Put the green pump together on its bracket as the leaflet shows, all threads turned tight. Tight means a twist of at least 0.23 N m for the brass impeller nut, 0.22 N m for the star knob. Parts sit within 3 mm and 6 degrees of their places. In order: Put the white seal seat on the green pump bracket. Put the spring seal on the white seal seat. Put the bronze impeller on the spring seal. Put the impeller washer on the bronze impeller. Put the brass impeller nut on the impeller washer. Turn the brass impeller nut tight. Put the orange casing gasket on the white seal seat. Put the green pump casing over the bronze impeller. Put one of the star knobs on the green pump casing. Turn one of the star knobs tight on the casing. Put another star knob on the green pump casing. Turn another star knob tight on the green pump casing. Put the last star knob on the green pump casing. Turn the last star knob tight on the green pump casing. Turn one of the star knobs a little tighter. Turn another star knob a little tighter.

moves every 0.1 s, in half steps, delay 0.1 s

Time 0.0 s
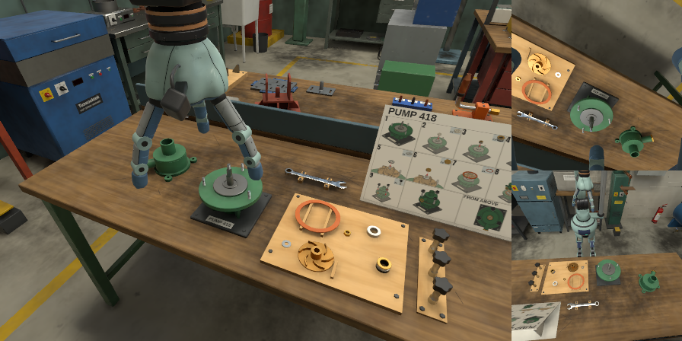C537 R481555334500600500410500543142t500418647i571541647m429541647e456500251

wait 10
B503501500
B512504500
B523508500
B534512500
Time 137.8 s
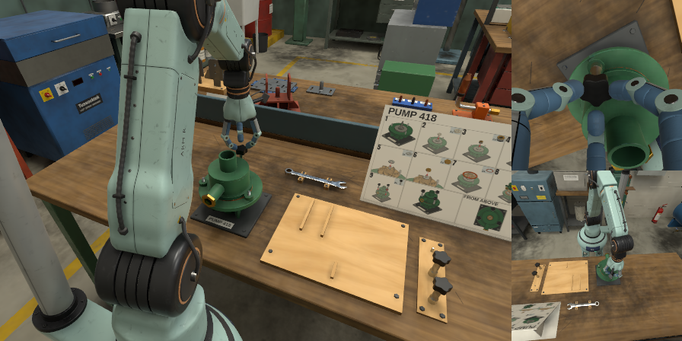C537 R489616437500600500515500401031t500476645i520512645m479511646e473512361

R500500500500412500500i504502501m497503500
R500500498500396500500t500498501
R500500500500388500500i502501501
R500504500500386498500
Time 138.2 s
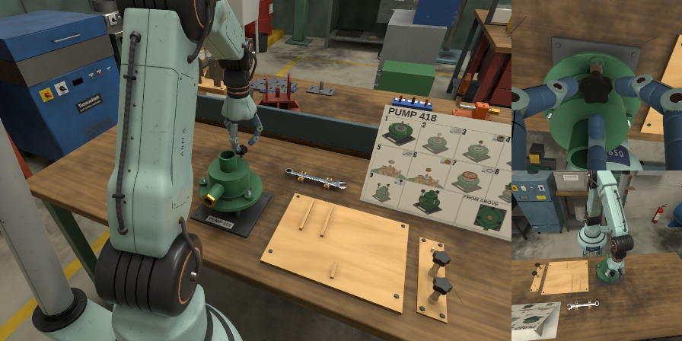C537 R489616437500600500575500433041t500471646i524514646m475514646e473512361

R500518500500386498500
R500530500498392500500
R500524500498434500500
R500508500500478500500
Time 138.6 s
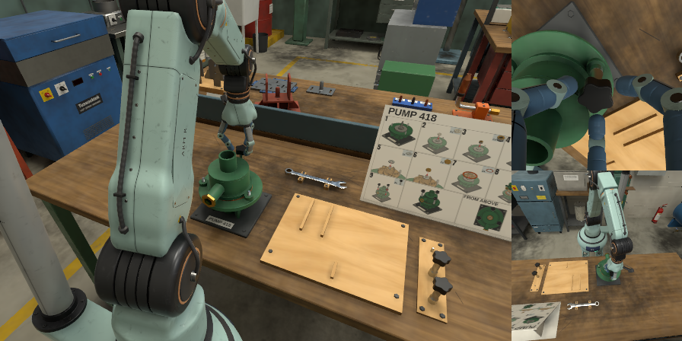C537 R489620437500600499600500507042t500471647i525515647m475515646e473513363

hold
hold
R500500500500502500500t500506500i495497500m504497500
R500500502500504500500t500512500i489494500m510494500
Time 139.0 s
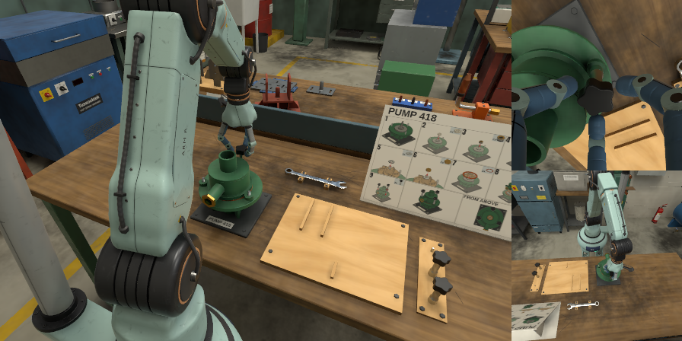C537 R488620437500600500599500511042t500471647i525515647m475515646e473513363

R500498500500504500500t500512500i489494500
R500498500500510500500t500501499i498499499m501500499
R500500500500532500500t500506496i492495495m507496496
R500502500500556500500t500512493i484491490m514491491
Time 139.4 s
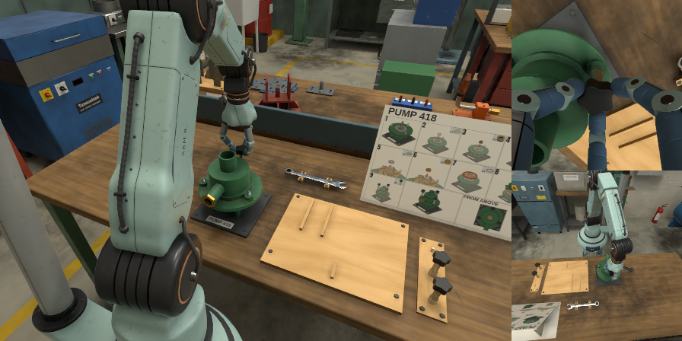C537 R488620437500600500600500503031t500477647i521512648m479513647e473513363

R500500500502574500500t500515493i481489489m517488490
R500498500502584500500i482490490
R500498500500586500500t500509496i488493494m510491495
R500498500500588500500m509491495
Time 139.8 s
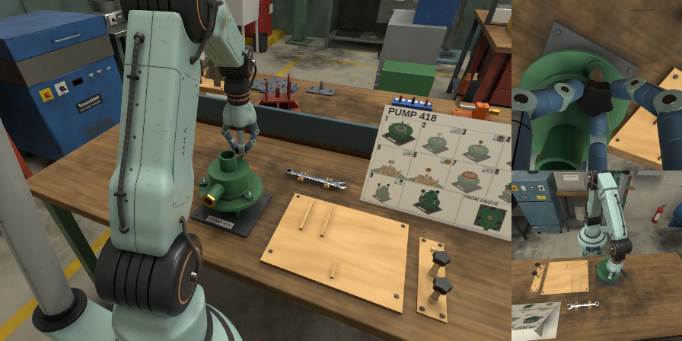C537 R488621437500600500589500455028t500478646i519511646m481513646e473513363

R500498500500590500500
R500498500500582500500
R500498500500550500500i489493494
R500498502500516500500
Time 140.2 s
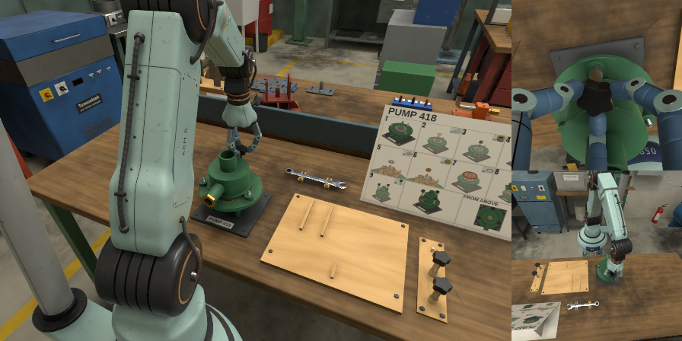C537 R489621437500600500540500408029t500478646i519512646m480512646e473513363

hold
Rt500511495i487491493m511489493
Rt500509496i489493495m509491495
Rt500503499i496498499m503497499
Rt500499500i501501500m499501500
Rt500497500i503501500m497502500
R500498500t500495500i504502500m496502500
Rt500491500i509504500m492503500
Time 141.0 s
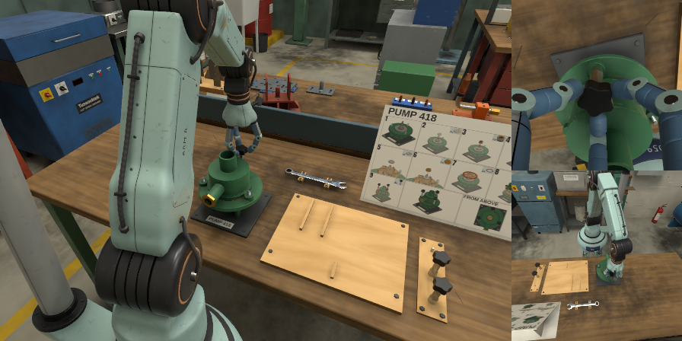C537 R489620437500600500537500407033t500476646i520513646m479514646e473513363

Ri507503500
Rm495502500
Rm496502501
hold
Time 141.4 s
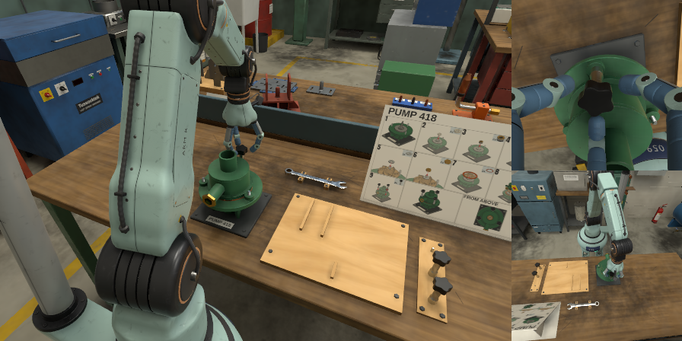C537 R489620437500600500537500407048t500468646i528516646m473515646e473513363

Rm496502501
hold
R498496498m496503500
R498472498
R503444496
R516432486502488500500
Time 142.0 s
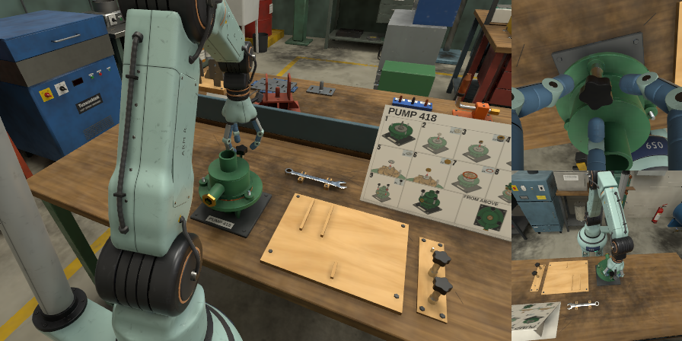C537 R489616437500600500537500407051t500467646i528516646m470517646e473512362

R535442473500474500500m502499500
R562474457500462500500
R586508443500452500500
R600522433500442500500
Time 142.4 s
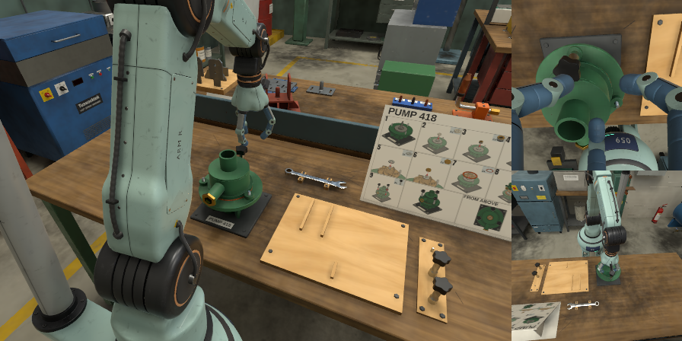C537 R499607429500600501557501418050t500467646i528516646m471517646e474508354

R598526431498438498500
R598526431498434498500
R598526433498430498500
R600528433500428498500
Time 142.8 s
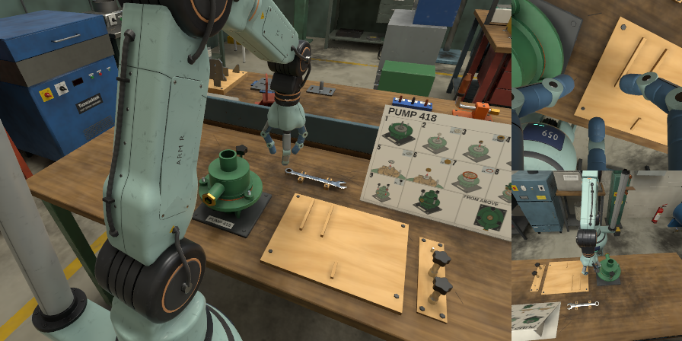C537 R518612416499600500585501448050t500467646i528516646m471517646e479508350

R600526433500426498500
R601528429498424498500
R600526431498424498500
R600526433498424498500
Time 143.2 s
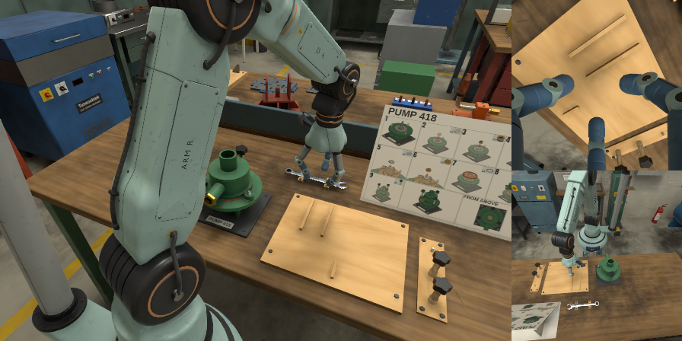C537 R540618401499600501600501501050t500467646i528516646m471517646e486509349

R600526433498424498500
R600526431498426498500
R602528431498426498500
R598526433498428498500
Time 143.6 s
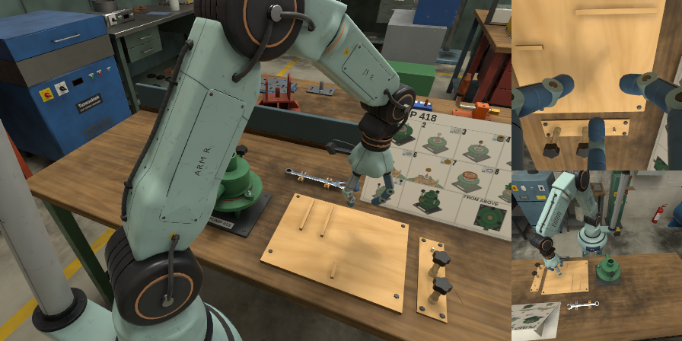C537 R565624383499600500579500561050t500467646i528516646m471517646e499514349

R600526433500428498500
R602528431500432498500
R602528431498436498500
R598526433498440498500
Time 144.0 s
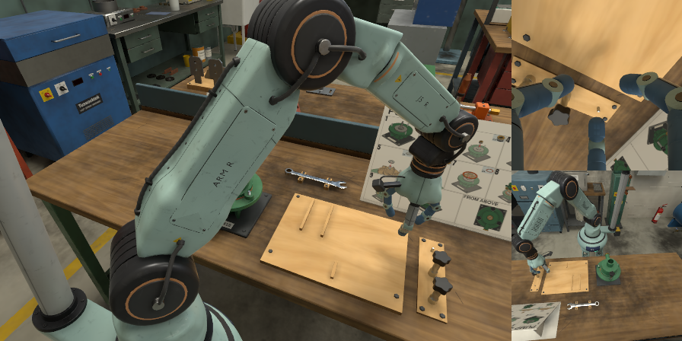C537 R587630368499600501539500592050t500467646i528516646m471517646e514522346

R591526438498448498500
R566528456498464498500
R540528476500478498500
R518518491500488498500
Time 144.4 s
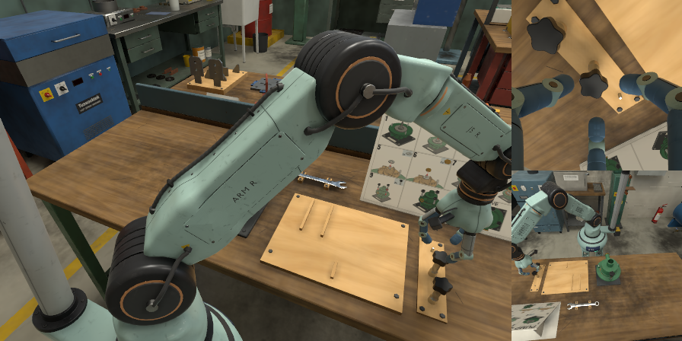C537 R604636356499600500506500600050t500467646i528516646m471517646e527532342

R504506499
hold
hold
R499514504500490500500
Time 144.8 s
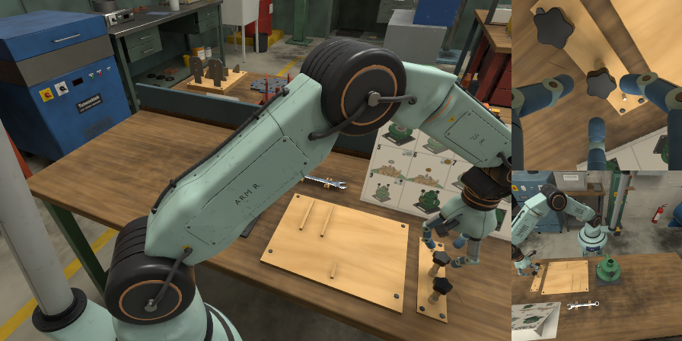C537 R606638355500600500502500600050t500467646i528516646m471517646e529534341

R499528508500480500500
R499532506500484500500
R498530502500492500500
R498520500
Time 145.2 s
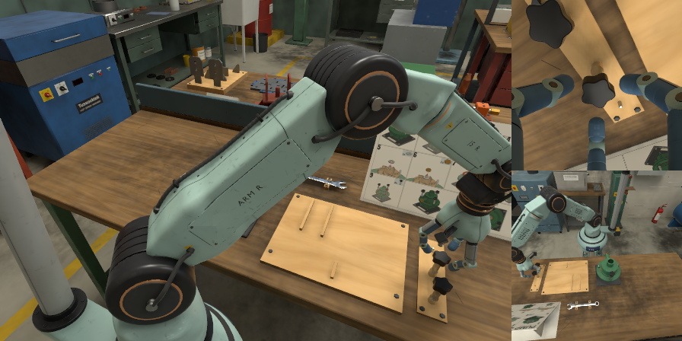C537 R605643356500600500492500600050t500467646i528516646m471517646e531536342

hold
hold
Rt500505500i495497500m505497500
Rt500511500i490494500m510494500
Rt500511500i490494500m510494500
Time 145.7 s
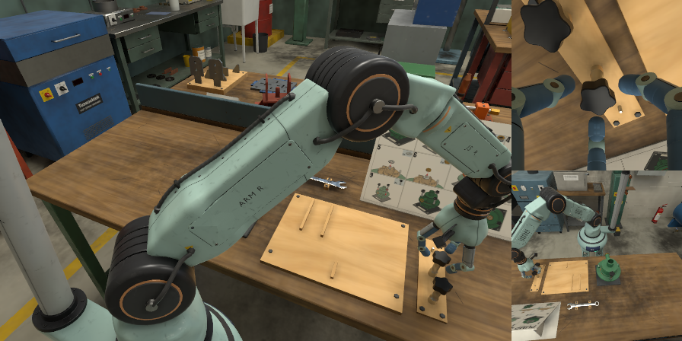C537 R605645356500600500491500600045t500470646i526515646m473515646e531537342

Rt500511500i490494500m510494500
Rt500501500i497499499m503499499
Rt500505497i492495495m508496495
Rt500509495i486492492m514492492
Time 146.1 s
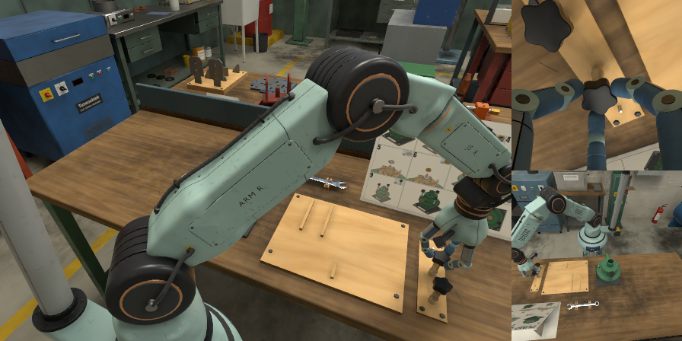C537 R605644356500600500491500600031t500477647i521512647m479512647e531537342

Rt500511494i484491491m515492492
R500498500t500511495
R500486500
R500472500i484491492m515493493
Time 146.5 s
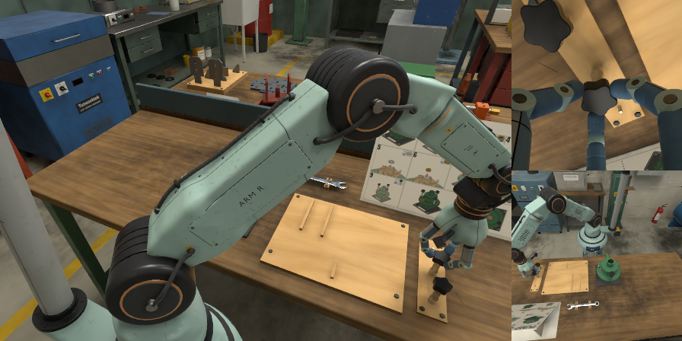C537 R605644356500600500491500600028t500478646i520511646m480511646e531537342

R498460502500498500500t500511495
R493448503500492500500
R476426510500478500500
R452412521498466500500i484490491m516493492
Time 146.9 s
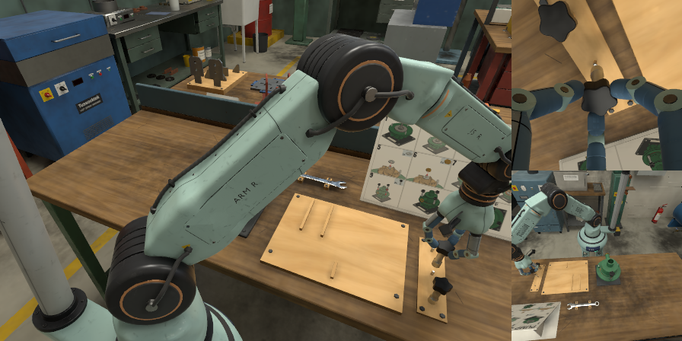C537 R604634357500600500487500599028t500478645i520511646m480511646e528533342

R422422534498458500500
R400446543500454500500
R389460549500448502500
R385468550500444502500
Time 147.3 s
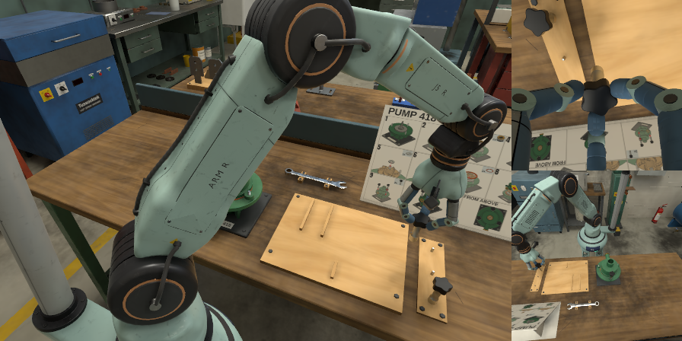C537 R586619365501600500455500589028t500478645i520511646m481511645e512520343

R385472550500444502500
R384470552500442502500
R387470551500442502500
R384472552500438502500
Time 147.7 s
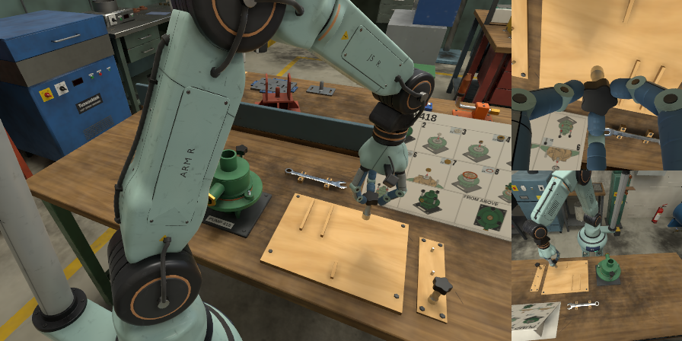C537 R561612376501600500422501562028t500478645i520511646m481511645e493510343

R382472552500436502500
R385470550500438502500
R385470550500438502500
R385472550502436502500
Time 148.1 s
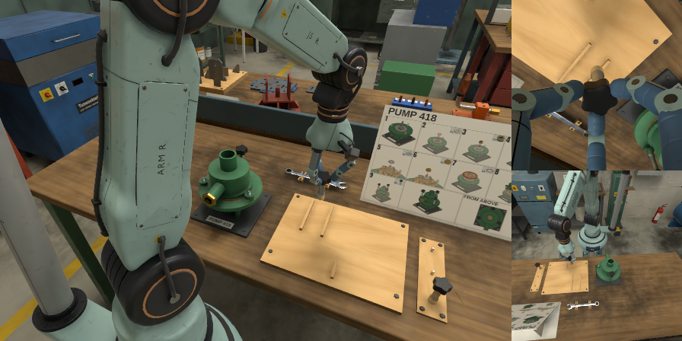C537 R535606387501600499402501519028t500478645i520511646m481511645e477504338

R384470552502436502500
R384470552500436502500
R382470554500436502500
R382472552500438502500
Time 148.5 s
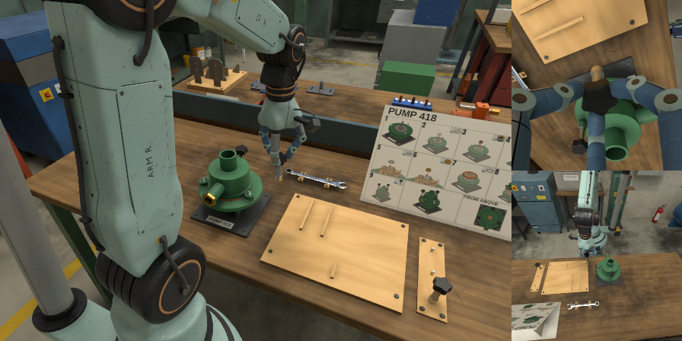C537 R513600397501600500403501477028t500478645i520511646m481511645e467501331

R384470552501440504500i483491491m515493493
R382470552499440504500
R382470554500442502500
R384476554502444502500
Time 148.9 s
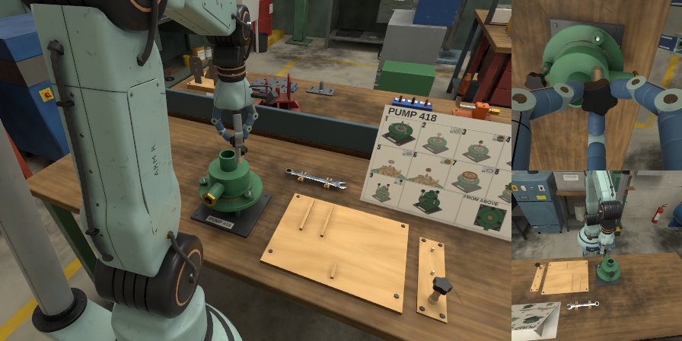C537 R485593409501600499427500432028t500478645i520511646m481511645e466501329

R390498551502448502500
R402526545500452502500
R432566532500456502500
R463596518500462502500
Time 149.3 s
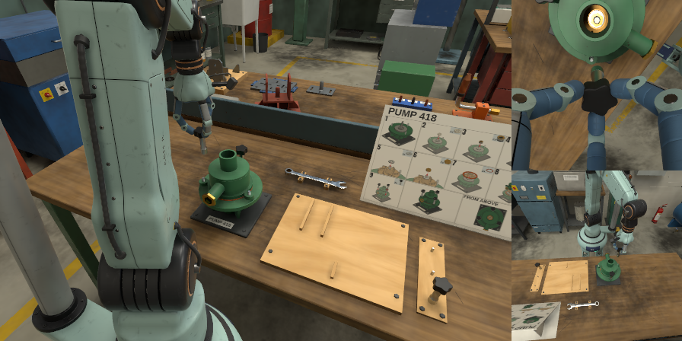C537 R464593418501600500454500411028t500478645i520511646m481511645e466502336

R485590508500472502500
R495566503502482502500
R500534500
R500510500
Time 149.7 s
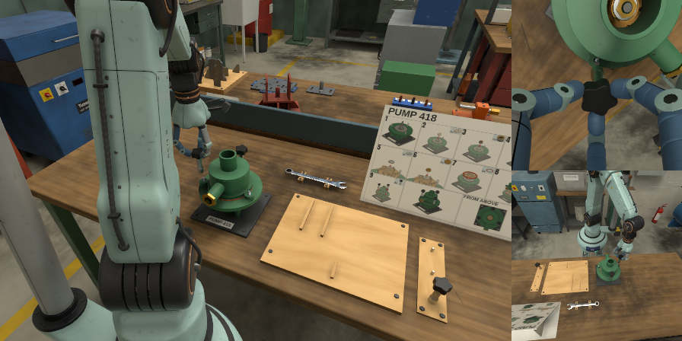C537 R459612421500600500476500403028t500478645i520511646m481511645e465504345

hold
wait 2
R502504500
R502508502498500500500i483490491m515494493
R502510502
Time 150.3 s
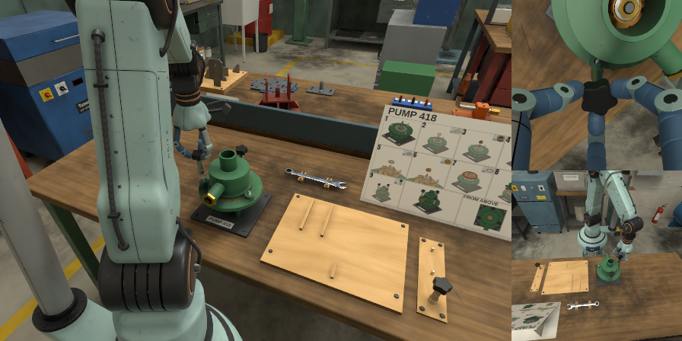C537 R460613421500600500476500403028t500478645i520511646m481511645e465505346

R502512502498500498500
R502512500
R502510500498500498500
R502510502
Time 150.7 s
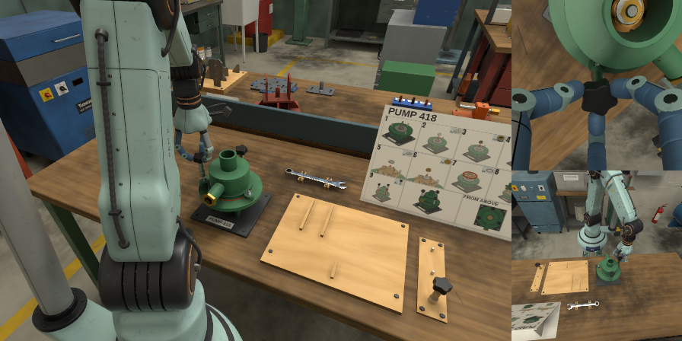C537 R460615421501600499476499403028t500478645i520511646m481511645e465505348

R500510502
R500510500
R500510500
R500510500
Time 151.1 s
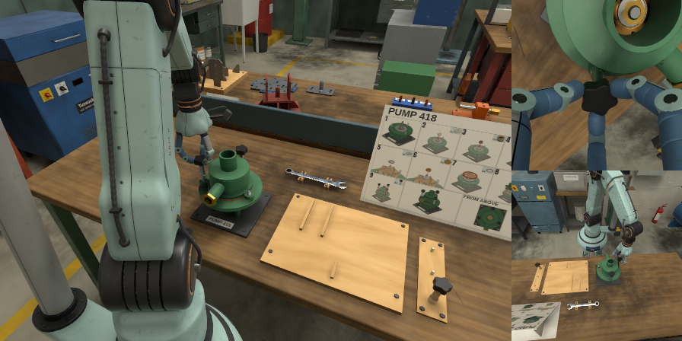C537 R460618421502600498476499403028t500478645i520511646m481511645e465506350

R500510500
R500510500
hold
R500500500
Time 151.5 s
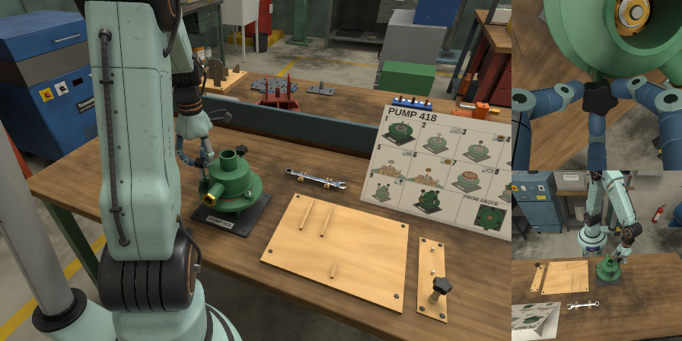C537 R460620421502600498476499403028t500479645i520511646m481511645e465506351

hold
hold
hold
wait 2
R502500502500516500500
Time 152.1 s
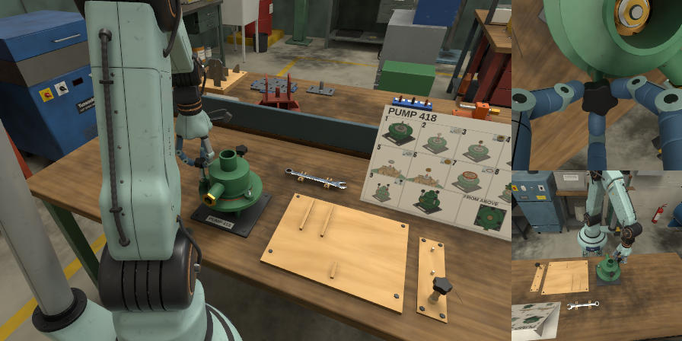C537 R460619421502600498476499403028t500479645i520511646m481511645e465506351

R502500502500536500500
R502500502500568500500
R502500502500596500500
R504500501500608500500
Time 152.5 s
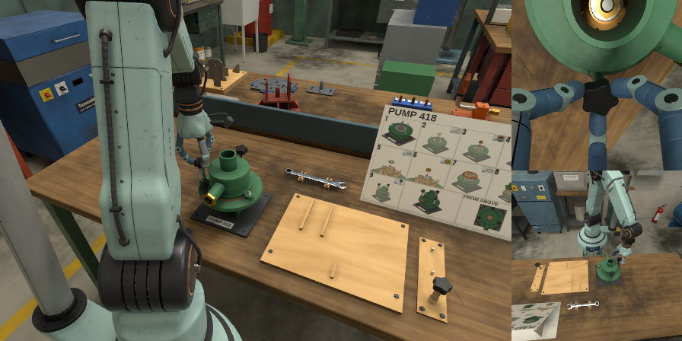C537 R460619421501600497441499419028t500479645i521511646m482512645e465506351

R504500501500612500500t501511496i481491491m513492494
R502500500500612500500
R502500500500612500500
R502500500500612500500
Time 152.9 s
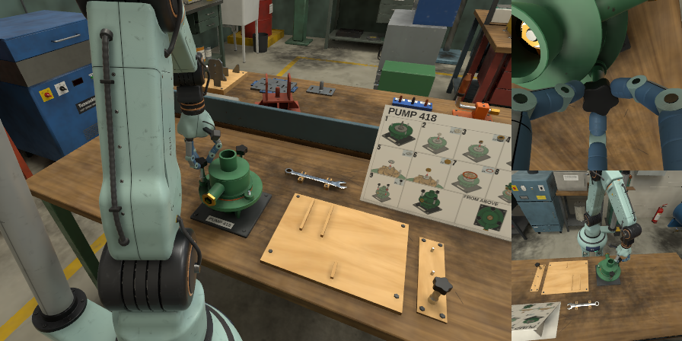C537 R461619421499600497400499490028t500479645i521511646m482512645e466507351

R502500500500612500500
R502502498502612502500
R502502498502610502500
R500500500500612500500t501511495i481492491
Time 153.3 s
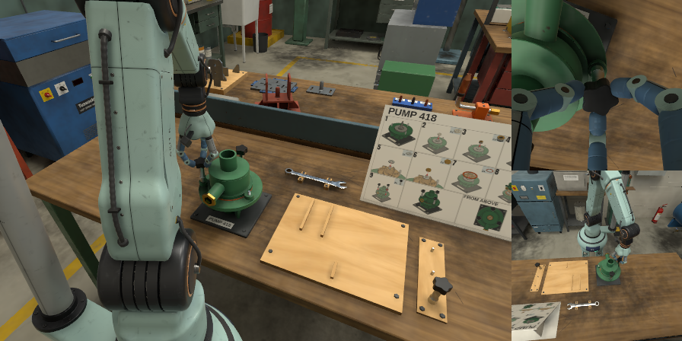C537 R461619421497600499427498568028t500479645i521511646m482512645e466506350

R500500500500614500500
R500502500500612500500t501511495i480492490
R500500500500610500500
R500500500500612500500
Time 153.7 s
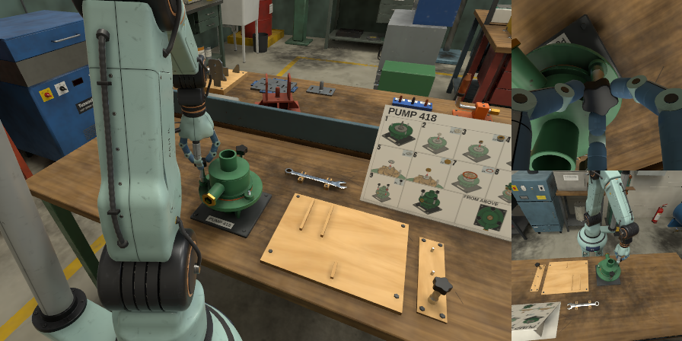C537 R461620420498600501504499600028t500478645i521511646m482511645e466506349

R500502500502612500500
R500500500502610500500
R498500500500610502500t501511495i480492490m512493495
R498500502500610502500
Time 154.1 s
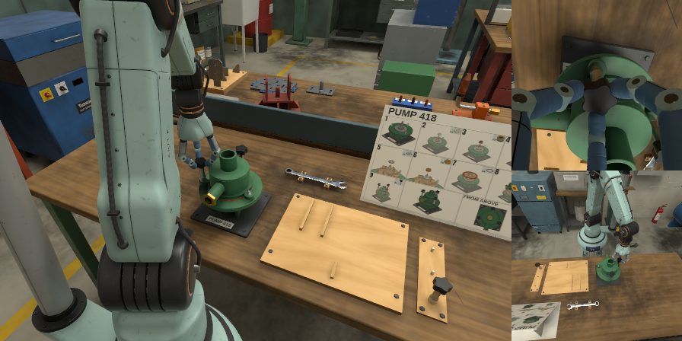C537 R460620420499600503578499563028t500478645i520511646m481511645e466505348

R500500502500610500500
R500502502500610500500
R500502502500610500500
R500500502500610500500
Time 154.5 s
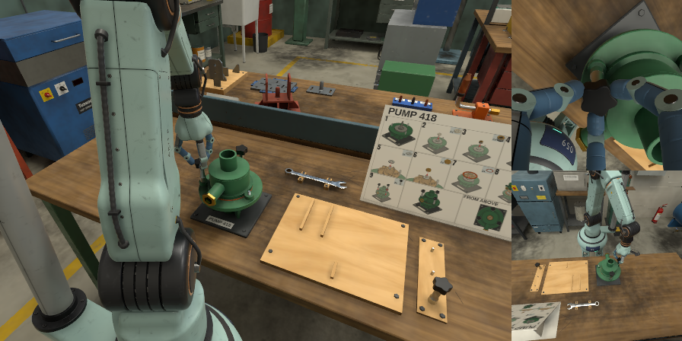C537 R460620420501600502599499483028t500478645i519512646m480510646e465505349

R500500502500612500500
R500500502500612500500
R500500502500604500500
R500500502500566500500t501511495i481490490m514495494
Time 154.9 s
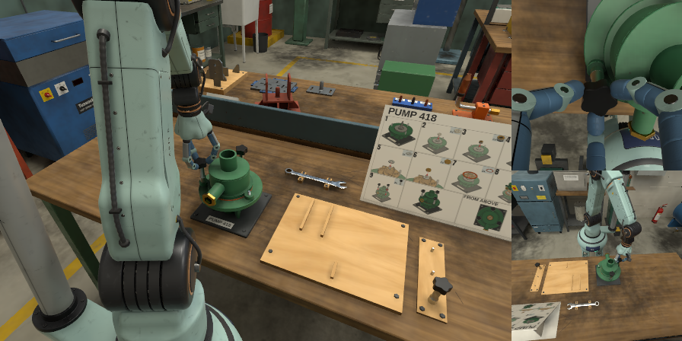C537 R460620421502600500553499415028t500478645i519512646m480510646e465506350

hold
hold
R500500500502500498500t501511495i482491491
hold
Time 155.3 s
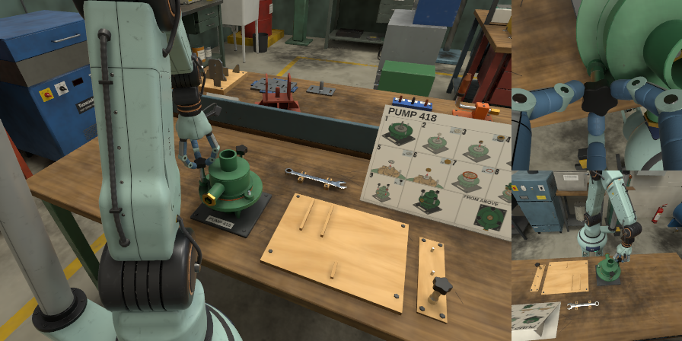C537 R460620421502600500537499407028t500479645i519512646m480511646e465506350

R500500500500500500500
hold
Rt501508497i486492493m511496496
R502492500t500503499i495497498m504498499
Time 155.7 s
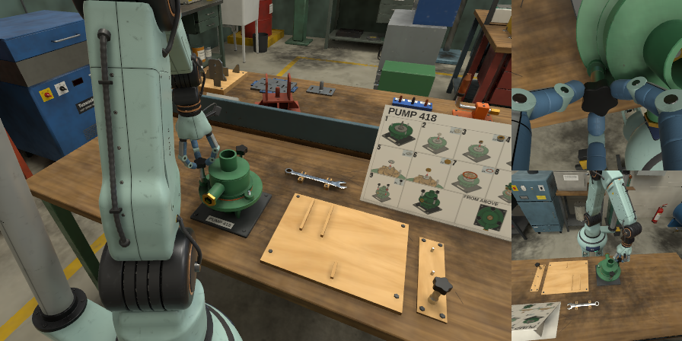C537 R460620421502600500536499407028t500479645i520512646m480511646e465506350

R504482499500498500500t500499500i501501500m499500500
R504478499500494500500t500497500i503502500m498502500
R502480498500488500500t500497499i504502500m498502499
R500490500500466500500t500496500m497503500
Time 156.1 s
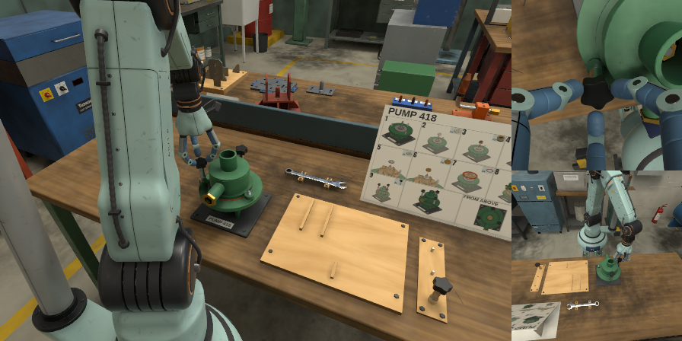C537 R460616421502600500539499408032t500476645i521513646m479512646e465505348

R500498502498440500500t500497500i503501500m497502500
R500500500498416500500t500497501
R500500500498400502500
R500500500498392502500t500498501i501501501
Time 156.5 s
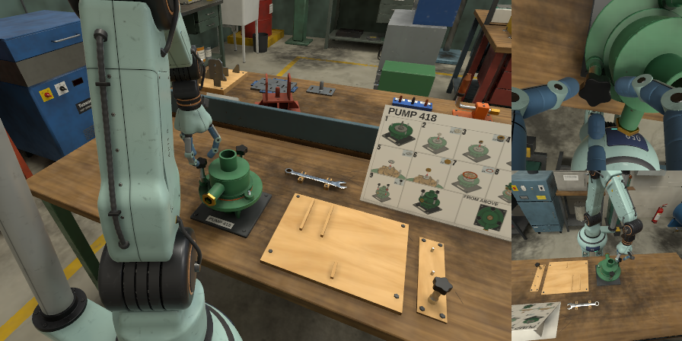C537 R460615421502600500580498440040t500472646i524514646m475514646e465505348

R500500500498392500500m499501501
R500500500498390500500
R500500500498390502500
R500500500500390502500
